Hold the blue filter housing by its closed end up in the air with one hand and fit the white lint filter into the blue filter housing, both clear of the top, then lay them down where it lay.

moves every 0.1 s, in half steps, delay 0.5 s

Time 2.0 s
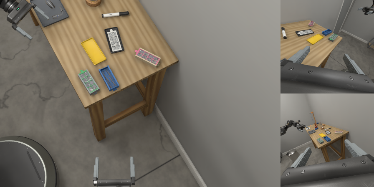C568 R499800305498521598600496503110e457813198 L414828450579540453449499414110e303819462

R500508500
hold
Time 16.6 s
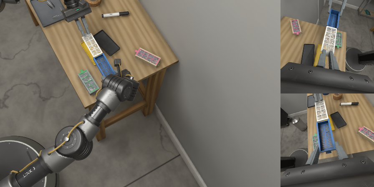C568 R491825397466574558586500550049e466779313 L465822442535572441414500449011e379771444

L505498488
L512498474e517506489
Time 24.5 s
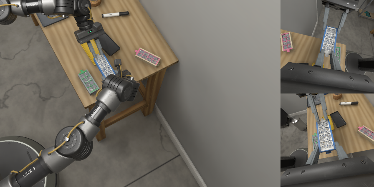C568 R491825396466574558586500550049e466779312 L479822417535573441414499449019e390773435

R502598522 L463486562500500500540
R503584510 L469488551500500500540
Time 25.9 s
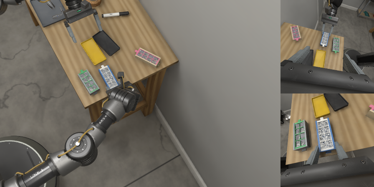C568 R495856397468575557588500548049e470797312 L468814436535572441414500449110e382768440

R498502501
R498502501496500498513
hold
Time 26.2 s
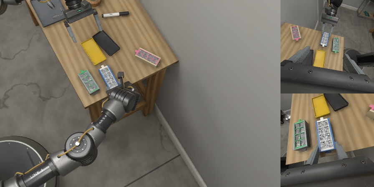C568 R495856397468576557588500548049e470797312 L468814436535572441414500449110e382768440

R500502500499500498500
hold
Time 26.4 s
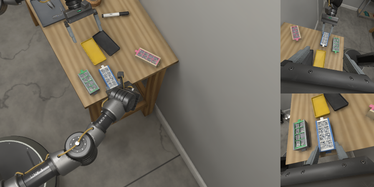C568 R495856397469576556588500548049e470797312 L468814436535572441414500449110e382768440

R499496498
R501476494
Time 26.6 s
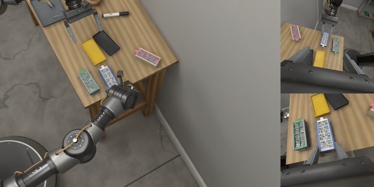C568 R495856398469578555588500548049e469796314 L467814436535572441414500449110e382768440

R498454488
R484428471
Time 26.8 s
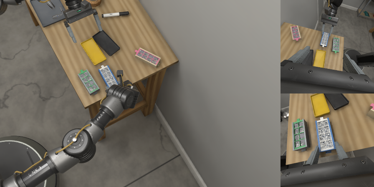C568 R495856398470578554588500548054e468796314 L468814436535572441414500449110e382768440

R468416454
R460418445
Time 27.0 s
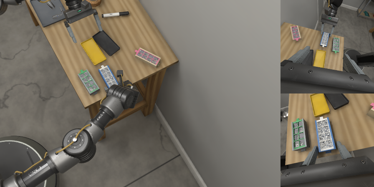C568 R495856398470578554588500548062e468796314 L468814436535572441414500449110e382768440

R461434446500500500540
R467454460500500500540
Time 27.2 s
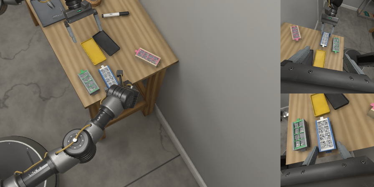C568 R495855397470579554588500548062e469795314 L468814436535572441414500449110e382768440

R476468473498500501540
R484484484498498501529
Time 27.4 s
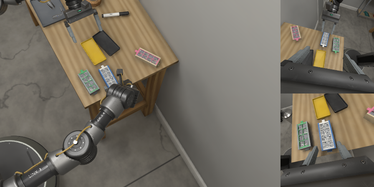C568 R494849396470579554588500548062e471792310 L468814436535572440414500449110e382768440

hold
hold
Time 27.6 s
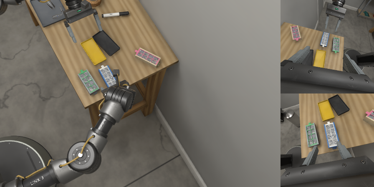C568 R490841391471579554588500548062e475788300 L468814436535572440414500449110e382768440

R500500500
hold
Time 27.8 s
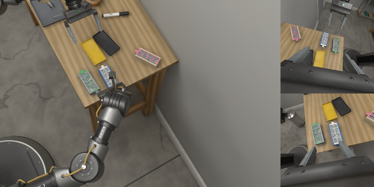C568 R487836386471579555588499548081e478787293 L468814435535572441414500449110e382768440

hold
hold
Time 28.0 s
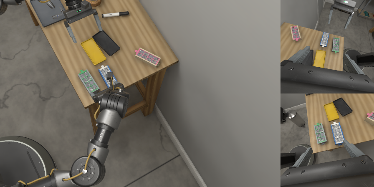C568 R485834385471579554588500548102e478786291 L468814436535572440414500449110e382768440

hold
hold
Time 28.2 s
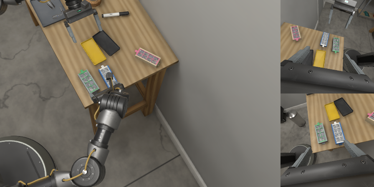C568 R485834384470579554588500548110e478786291 L468814436535572441414500449110e382768440

hold
hold
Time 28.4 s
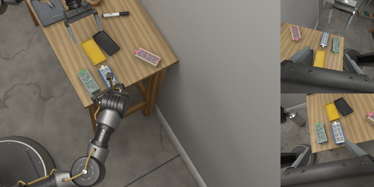C568 R485834384470579554588500548110e478786291 L468814436535572441414500449110e382768440

hold
hold
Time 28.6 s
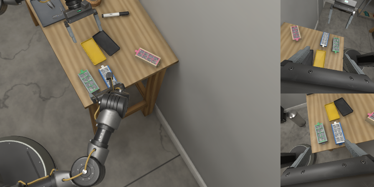C568 R485834384470579554587500548110e478786291 L468814436535572441414500449110e382768440

hold
hold
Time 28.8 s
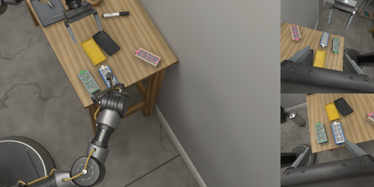C568 R485834384470579554587500548110e478786291 L468814436535572441414500449110e382768440

hold
hold
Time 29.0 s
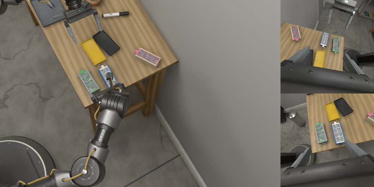C568 R485834384470579554587500548110e478786291 L468814436535572441414500449110e382768440

done
